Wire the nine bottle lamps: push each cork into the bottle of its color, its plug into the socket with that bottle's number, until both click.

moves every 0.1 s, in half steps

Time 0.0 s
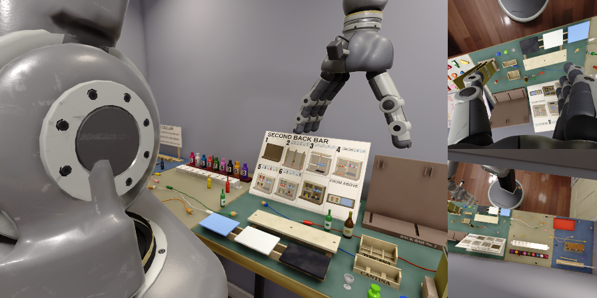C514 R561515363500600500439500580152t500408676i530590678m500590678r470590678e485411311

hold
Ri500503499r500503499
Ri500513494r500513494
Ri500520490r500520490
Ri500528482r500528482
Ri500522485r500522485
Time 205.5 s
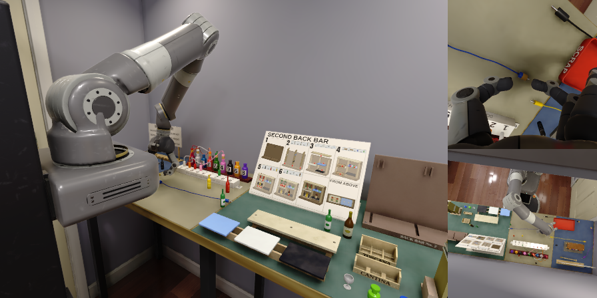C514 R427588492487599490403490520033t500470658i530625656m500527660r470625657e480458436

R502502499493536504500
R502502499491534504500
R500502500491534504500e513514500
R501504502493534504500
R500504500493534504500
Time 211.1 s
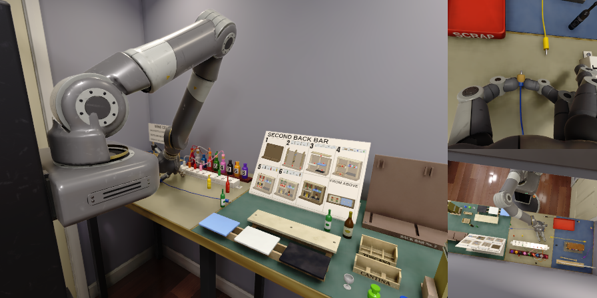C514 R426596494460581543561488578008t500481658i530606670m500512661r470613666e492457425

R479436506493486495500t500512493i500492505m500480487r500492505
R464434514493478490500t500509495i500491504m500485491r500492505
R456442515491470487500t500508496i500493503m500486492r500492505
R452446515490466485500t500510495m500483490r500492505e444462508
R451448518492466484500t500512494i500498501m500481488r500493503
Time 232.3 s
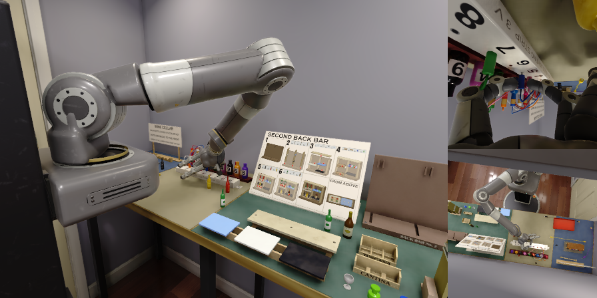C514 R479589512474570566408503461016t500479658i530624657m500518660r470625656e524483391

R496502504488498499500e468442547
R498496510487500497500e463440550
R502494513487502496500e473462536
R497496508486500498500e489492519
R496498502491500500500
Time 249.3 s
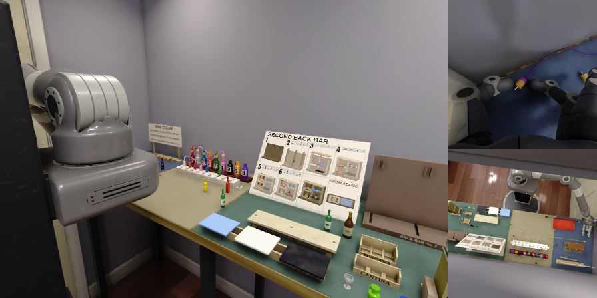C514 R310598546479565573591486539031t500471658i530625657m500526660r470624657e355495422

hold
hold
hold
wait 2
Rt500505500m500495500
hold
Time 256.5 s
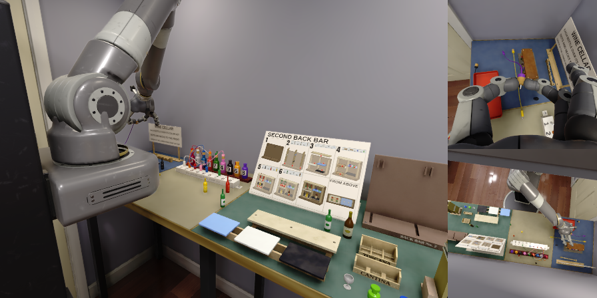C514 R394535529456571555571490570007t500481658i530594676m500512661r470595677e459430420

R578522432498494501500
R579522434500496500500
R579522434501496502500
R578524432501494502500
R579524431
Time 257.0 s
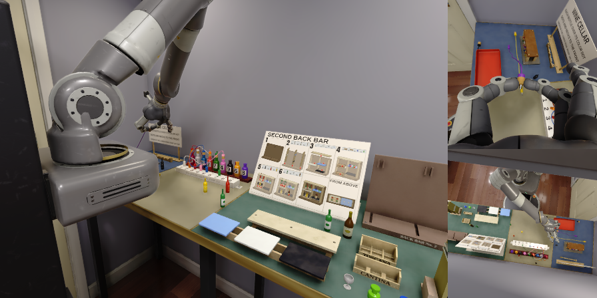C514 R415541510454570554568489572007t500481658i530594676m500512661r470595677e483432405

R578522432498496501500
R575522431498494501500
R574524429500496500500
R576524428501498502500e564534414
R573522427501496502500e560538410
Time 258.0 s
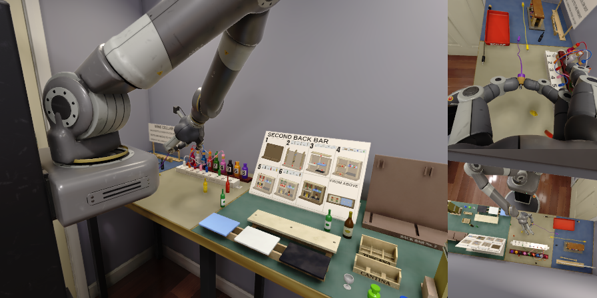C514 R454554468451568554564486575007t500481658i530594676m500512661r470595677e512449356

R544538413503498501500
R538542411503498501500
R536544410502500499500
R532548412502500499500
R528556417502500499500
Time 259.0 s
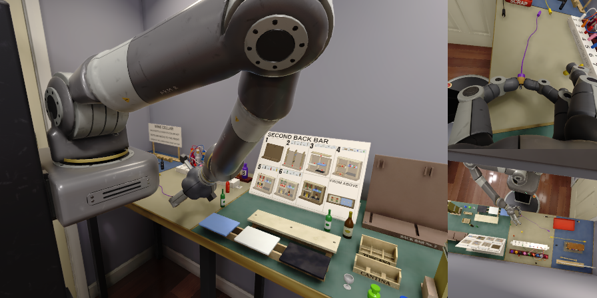C514 R466589431451565558564481574007t500481658i530594676m500512661r470595677e513478317

R500558491
R500546496
R500534500
R500518500
hold
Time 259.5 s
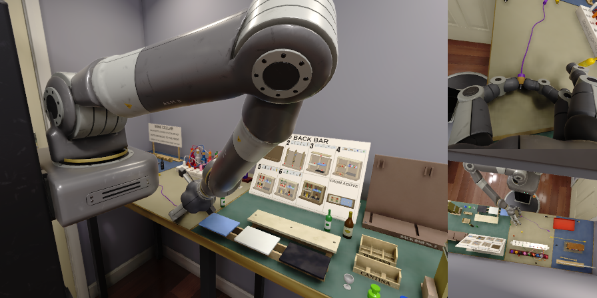C514 R465597430452565559563479575007t500481658i530594676m500512661r470598675e517485319

hold
hold
R501500502500500500500
hold
hold
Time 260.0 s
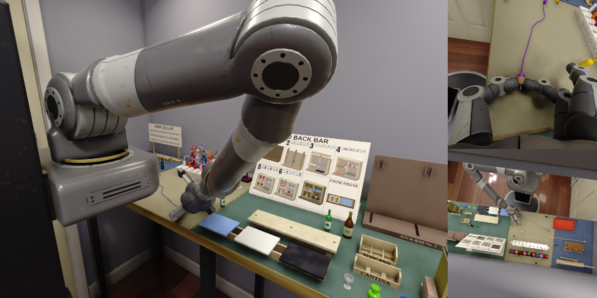C514 R465597430453565560563477574007t500481658i530594676m500512661r470596676e516485319

R500500500
R500500500500500500500
hold
hold
hold
Rt500511494m500481488
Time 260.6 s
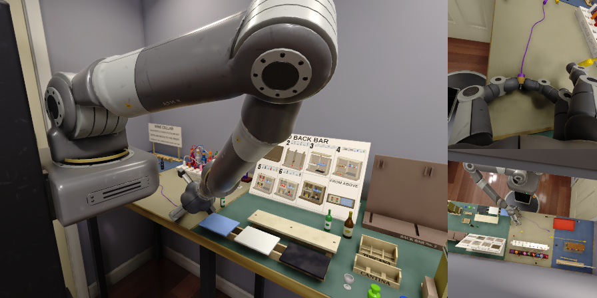C514 R466597430453565560563477574007t500481658i530594676m500512661r470596676e516485319

R501502502496500504500t500503498m500494497r500499500
R501504502492502506500t500499500m500501500r500499500
Rt500497500m500502500r500499500
R503506501497500504500t500496500m500504500r500499501
Rt500495500i500502499m500506500r500500501
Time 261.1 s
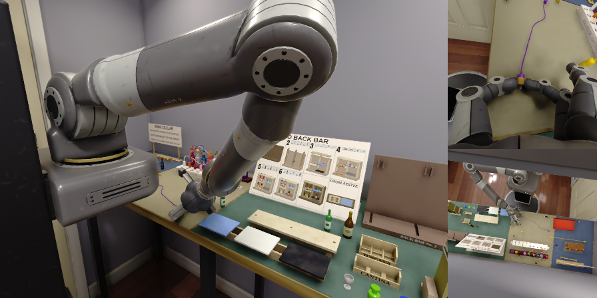C514 R465597430452566559563479575013t500479658i530594676m500515661r470598675e517485320

Rt500494500i500514493m500509500r500507496
Rt500497500i500517491r500523485
Ri500521488r500525483
Ri500518488r500523483
Ri500513490m500501499r500510492
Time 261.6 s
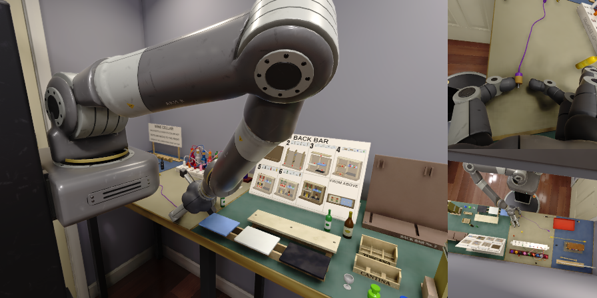C514 R466598430452566558564481575024t500475658i530619662m500523661r470624658e517485320

Ri500507494m500500499r500503497
hold
Ri500504496
Ri500503497
hold
R500496500i500504496
R500476500i500504496
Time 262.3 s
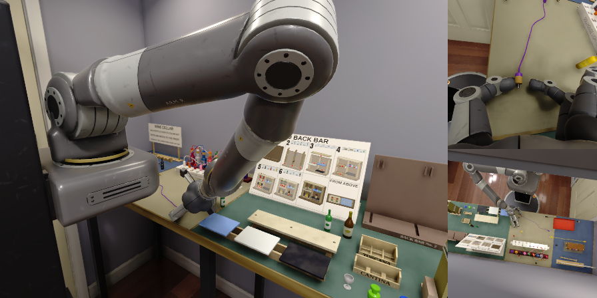C514 R466598430451566558564482575024t500475658i530622660m500523660r470625657e517485320

R499452503500496500500
R498428514500484500500
R495416530502474499500
R488422555502472499500
R478436576500478500500
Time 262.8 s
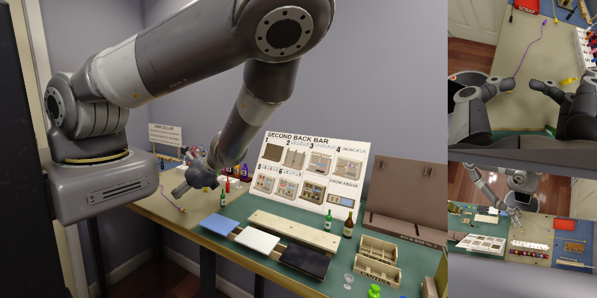C514 R464579437444566549551481584024t500475658i530622660m500523660r470625657e516472326

R466454589498486501500
R457470593497494499500
R449490590498502501500
R444504589498508501500
R441514588498512501500
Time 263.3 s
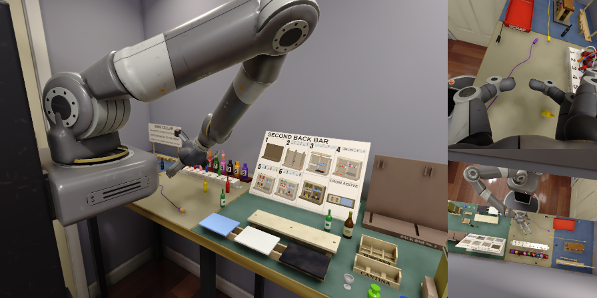C514 R452573461442568544547484587024t500475658i530622660m500523660r470625657e522466357

R440520586498516501500
R436522582497520499500
R434524578499524498500
R434522569499530498500
R436520559499534498500e439476624
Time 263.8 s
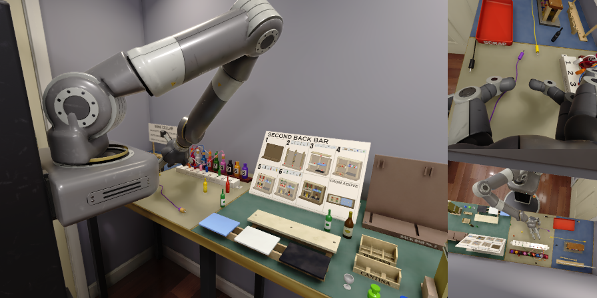C514 R434578484451569553563487576024t500475658i530622660m500523660r470625657e514461394

R436520555501536497500
R436524550501538497500
R437534548500538496500
R443546542500534496500
R464550527501522497500
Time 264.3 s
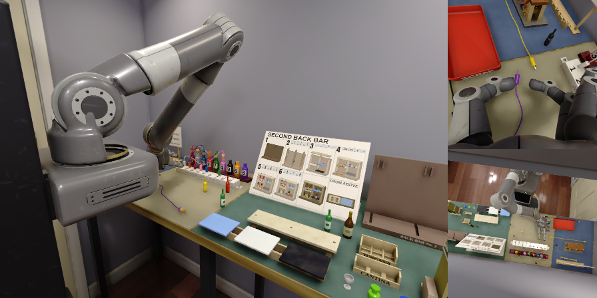C514 R417587498472570566584486552024t500475658i530622660m500523660r470625657e496463426

R488548508501510497500
R502530499
R502510499
hold
hold
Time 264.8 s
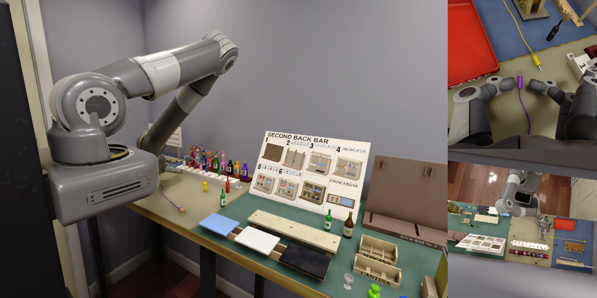C514 R415593500475570567586485548024t500475658i530622660m500522660r470625657e494470432

R500512500t500504500i500503497m500497500
R498522501t500505500m500495500
R498524501t500505500
R500520500t500504500m500495500
R500512500t500503500m500495500
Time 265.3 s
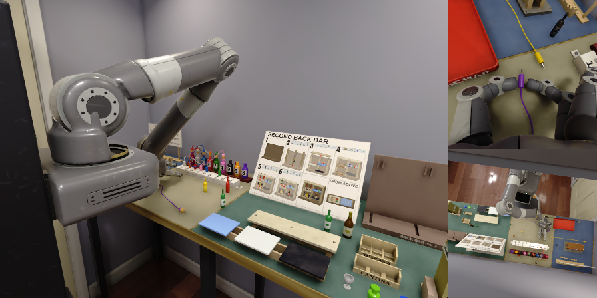C514 R415598500475570567586485548015t500480658i530621660m500518660r470625657e495475434

Rt500503500m500495500
Rt500504500m500495500
Rt500504500m500495500
Rt500504499m500495500
Rt500500499m500499500
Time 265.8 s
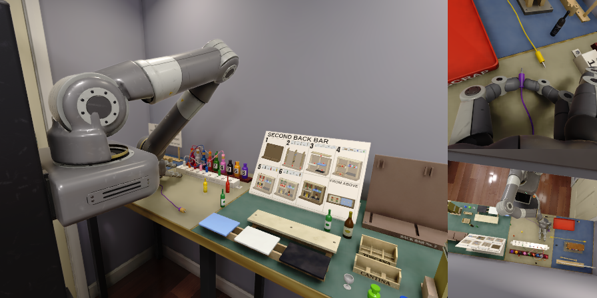C514 R415598500475570567586485548005t500483659i530621660m500512661r470625657e495476434

Rt500504497i500502498m500493496r500497503
Rt500508495i500498501m500487491r500493506
Rt500511493i500495504m500482488
Ri500493505r500492506
Rt500513493i500495504m500480488r500492506
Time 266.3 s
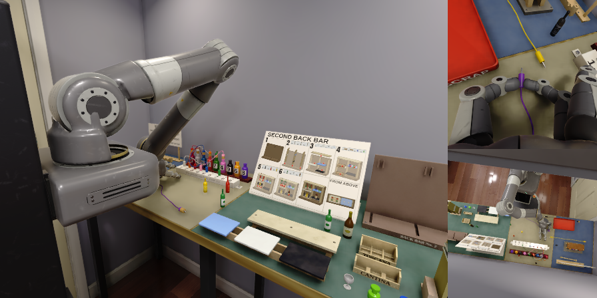C514 R415598500475570567586485548005t500483658i530613667m500512660r470618662e495476434

Ri500497502r500492506
R500496500t500511494i500499500m500483490r500492505
R497478499498500501500t500512492m500481488r500492505
R497460499497498499500t500513491i500501499m500480486r500492505
R495442503495494498500t500514491m500479486r500492505
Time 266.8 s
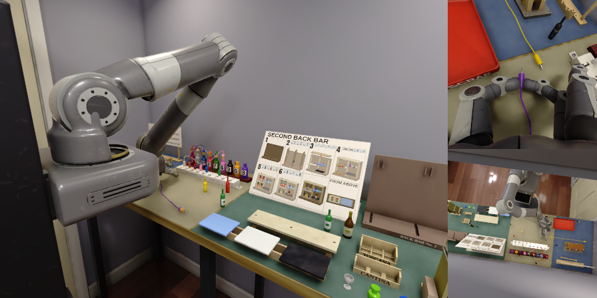C514 R415594500475571566586485548004t500484659i530603673m500511661r470608669e493470432

R490430507492486497500r500492505
R488426511487480493500r500492505e447392466
R482424513486474489500t500513492m500480487r500493504e427388465
R478424513486470489500t500514491m500479486e400386465
R479424515486470489500r500498501
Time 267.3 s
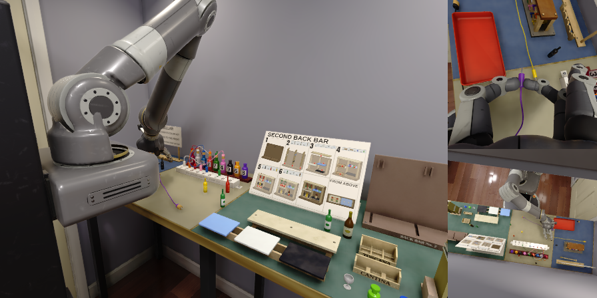C514 R411574502469579553573485566004t500484659i530603673m500511661r470598676e476441424

R479424517485470488500
R479422517487470487500
R479420515487470484500
R480420514487468484500
R479420517489468483500
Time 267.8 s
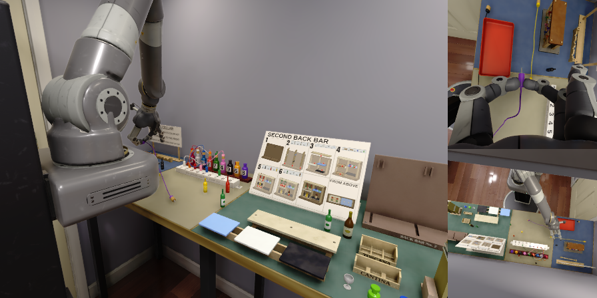C514 R405555506467588535552486584004t500484659i530603673m500511661r470597676e446423414

R481424516490468480500
R483426515490470480500
R488430513492470479500
R504444504495468480500
R521462498495468480500
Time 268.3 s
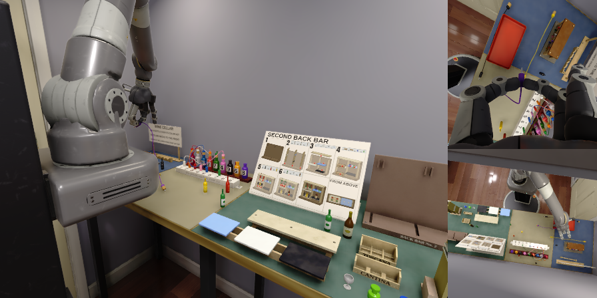C514 R402533509476596517519487597004t500484659i530603673m500511661r470597676e437420411

R544480489495468480500
R560494481496470479500
R571502476499470480500
R576506473501468479500
R576508473501468479500
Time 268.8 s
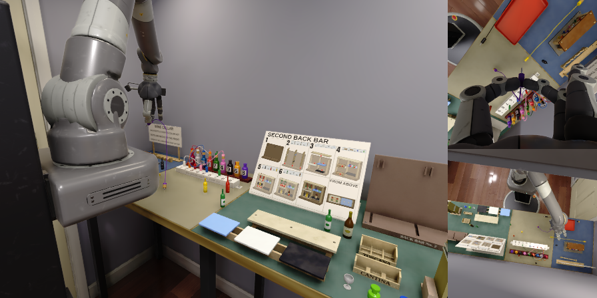C514 R419531503491599511486488598004t500484659i530603673m500511661r470597676e439419408

R576508473502470481500
R575510476504470480500
R575514476505470479500
R571520480506470481500
R569528486509470482500
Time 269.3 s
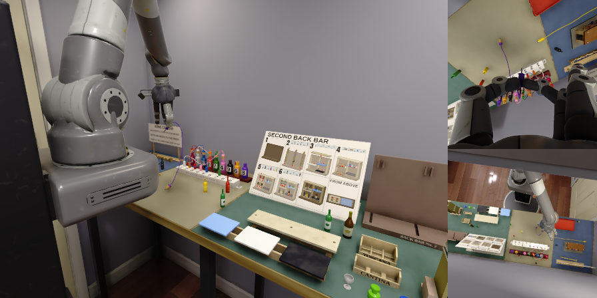C514 R440535497505599515456489589004t500484659i530603673m500511661r470597676e441416402

R569536490509468482500
R568542493509468482500
R567546495512470483500
R565546496512470485500
R564546494514470484500
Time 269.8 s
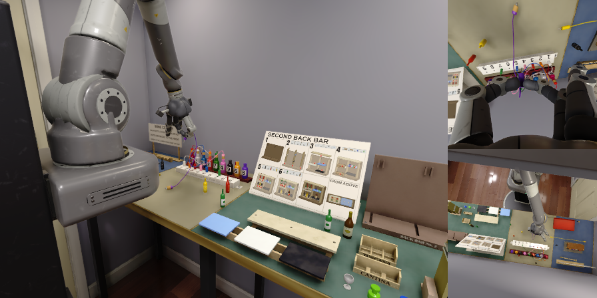C514 R459546495514595527429491570004t500484659i530603673m500511661r470597676e445416402

R566546494515470486500
R564546494516470487500
R566546494516468487500
R566544494517468489500
R565544496518470491500
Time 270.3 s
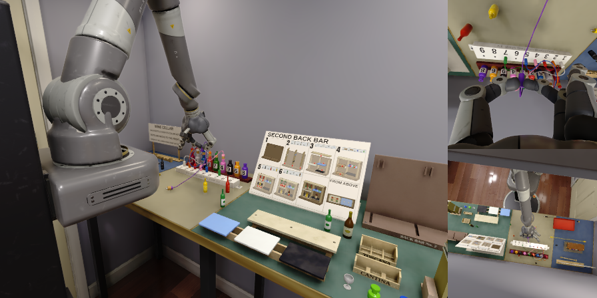C514 R477559494514588545411492544004t500484659i530603673m500511661r470597676e452419406

R567546495520470490500
R567548495521470489500e535534543
R567546495522472487500e546540546
R569546494522476487500e551548548
R558550500521480487500
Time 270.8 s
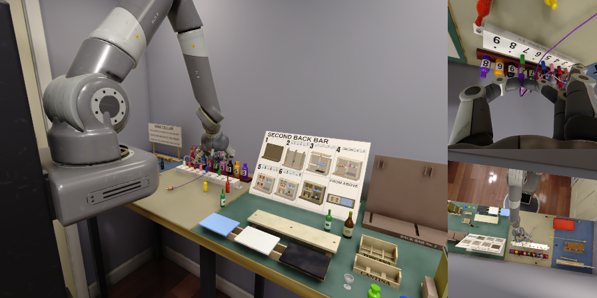C514 R495572493508576564401496517004t500484659i530603673m500511661r470597676e464429417

R542556508517484489500
R529552512511492495500
R513540516505498497500
R503524510
Rt500513492i500505497
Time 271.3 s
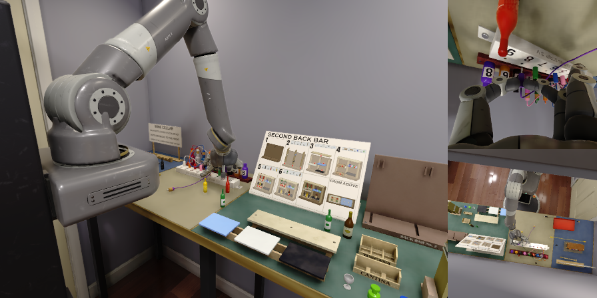C514 R501584496506570571400500509004t500484659i530603673m500511661r470597676e472442427

R500500500t500510494i500504497m500484490r500499500
Rt500506496m500489493
Rr500499500
Ri500497502r500498501
R500500500i500494503
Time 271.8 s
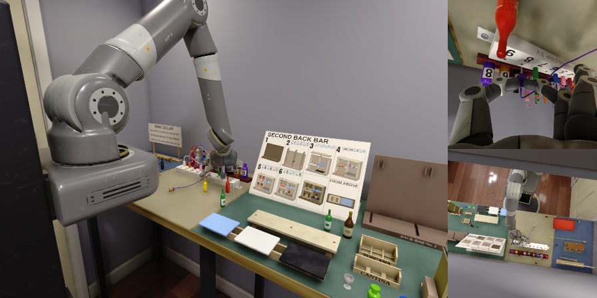C514 R501584496507570571400500509005t500483659i530606671m500511660r470596676e472442427

R501504502
R501510502i500498501
R499510503i500497501
R500506500
R500506500
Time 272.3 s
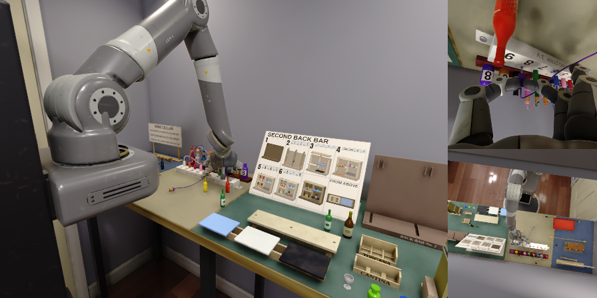C514 R501586497506570571400500509005t500483659i530599675m500511660r470594677e473444429

R500510500i500496501r500500499
R500512500
R499510498
R499508498t500509495m500488493
R500504500t500510494m500486492r500501500
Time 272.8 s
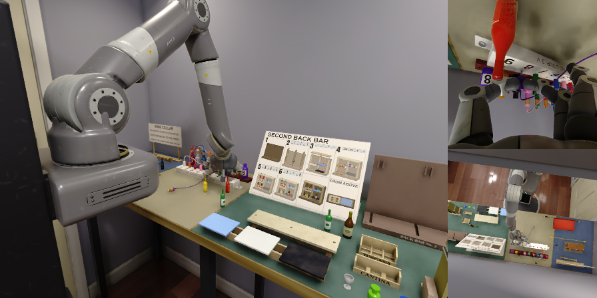C514 R501588497507570571400500509005t500483659i530595676m500511660r470594676e473445430

R500502500t500509495i500499501m500488493
Rt500510494m500486492
Rt500512493m500483490
R499502498t500513492m500481488
R498502496502500499500t500515491m500479487
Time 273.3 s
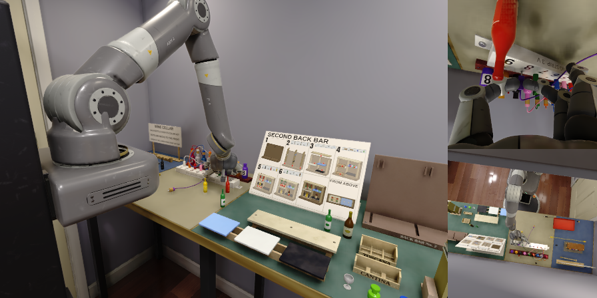C514 R502588497507570571400500509005t500483659i530594677m500511660r470595676e473446430

R498504496504500498500
R498504496
hold
R499504498500500500500
hold
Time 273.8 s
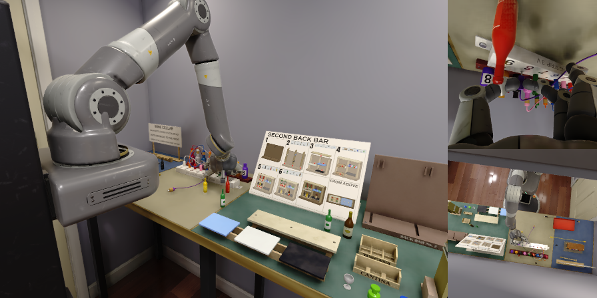C514 R501588496507568573400501509004t500483659i530594677m500511660r470595676e474446430

hold
R499508498
R499512498
R500510500
hold
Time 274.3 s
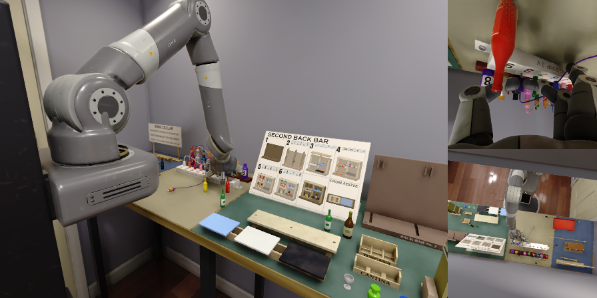C514 R501590496507568573400501509004t500483659i530594677m500511660r470595676e474447431

hold
hold
hold
R498508501
R498512501
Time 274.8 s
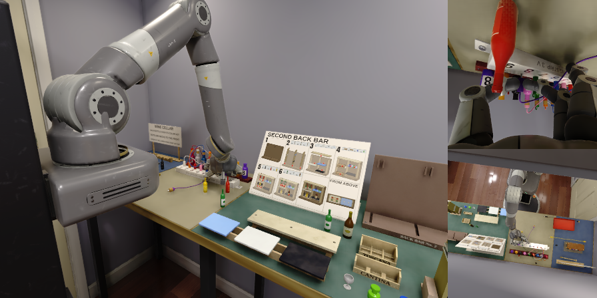C514 R501590496507568573400501509004t500483659i530594677m500511660r470595676e474447431

hold
hold
R500500500
hold
hold
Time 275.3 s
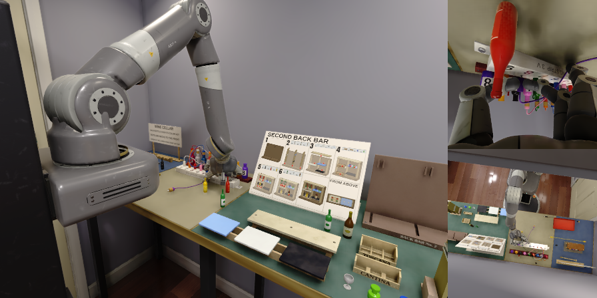C514 R501590496507569572400501509004t500483659i530594677m500511660r470595676e474448431

hold
Ri500501500
R500502500t500512492i500506497m500483489r500505497
R500504500t500504496i500517491m500495495r500517491
R497504499t500498499i500521488m500505499r500522487
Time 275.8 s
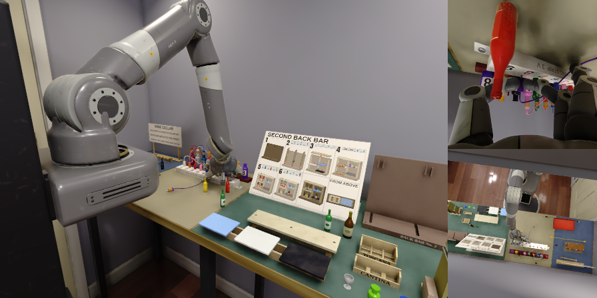C514 R501591496507568573400501509005t500483659i530604672m500511659r470605671e475448431

Rt500496499i500524484m500508500r500522485
R500502500i500514489m500509501r500515488
Ri500509492m500505501r500510492
Rt500499500i500505496
hold
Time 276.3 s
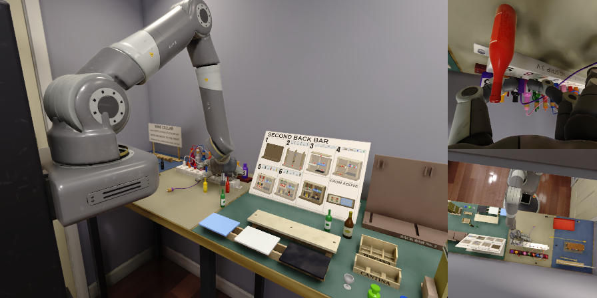C514 R501591496507569572400501509016t500479658i530624657m500519660r470625657e475448432

R500498500498500501500
R501496502496500502500
R501494506492500502500
R501492511487500502500
R501490511484500504500
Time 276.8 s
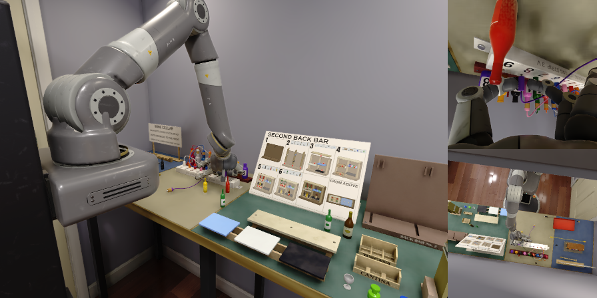C514 R501590498506574567400500509016t500479658i530625657m500519660r470625657e473446431

R503488510484500504500
R504492504490500503500
hold
hold
Rt500503500m500498500
Rt500506500m500495500
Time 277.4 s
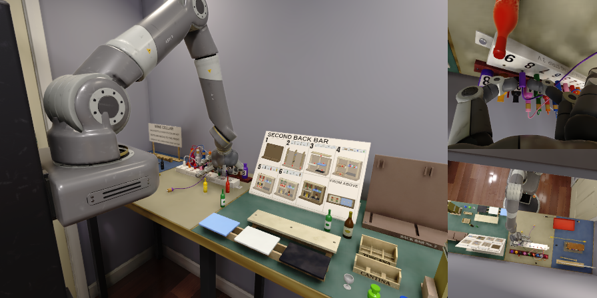C514 R502588499505578563400499509016t500480658i530625657m500519660r470625657e472443429

hold
Rm500495500
Rt500500499i500499501m500497499r500499501
R500500500t500506496i500496504m500488493r500495505
Rt500511492i500493506m500480487r500493506
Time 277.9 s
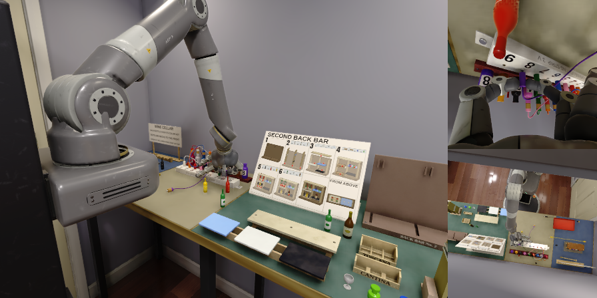C514 R502588498505578563400499509008t500483658i530624657m500515660r470624658e472443428

Rt500514491i500492507m500477485r500493506
Rt500515491i500490508m500477486r500492506
Ri500493505r500492506
Ri500493505r500492506
R500504500r500492505
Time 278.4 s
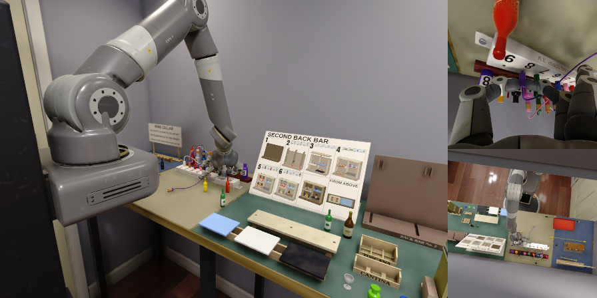C514 R502589499505578563400499509006t500484657i530611668m500514659r470612667e472443429

R502510499i500496503r500492505
R502514499t500514492r500493504
R502520499i500498501r500493504
R500524500
R501528497i500501499r500495503
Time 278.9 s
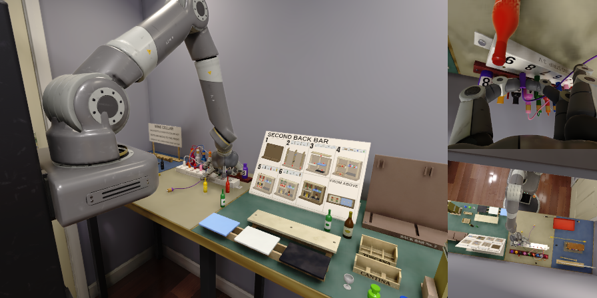C514 R502590499505577563400499509006t500485656i530606671m500514659r470602673e473445430

R501526497i500498501r500496502
Ri500496502
hold
Ri500496502r500498500
R499520498t500512494i500497501m500480489r500499500
R499516498t500505498i500499500m500491496
R499510498t500499500i500502499m500499500r500501500
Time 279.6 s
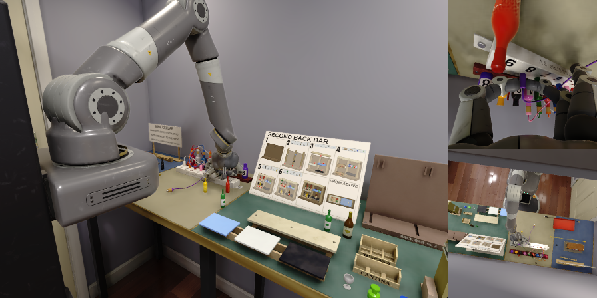C514 R502591499505577563400499509006t500485656i530601674m500514658r470596676e473445430

Rt500498500m500501500
R499508498t500497500m500502501r500501500
Rt500497500m500503500
Rm500502500
R500502500t500498500
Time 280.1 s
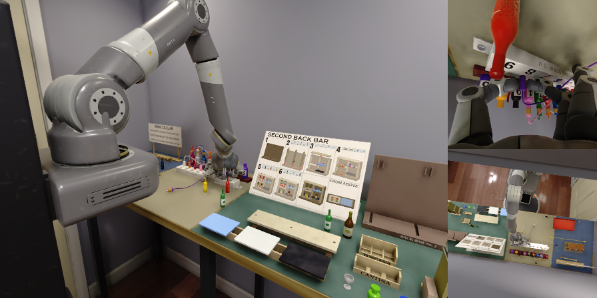C514 R502592499505578563400499509012t500481656i530604672m500517659r470598675e473446430

Rt500498501i500507496m500501501r500509495
Ri500514491m500501501r500516490
Rt500498501i500514490m500502501r500516490
R500498500t500497501i500510492m500503501r500516489
R499482498t500491501i500505496m500508501r500513490
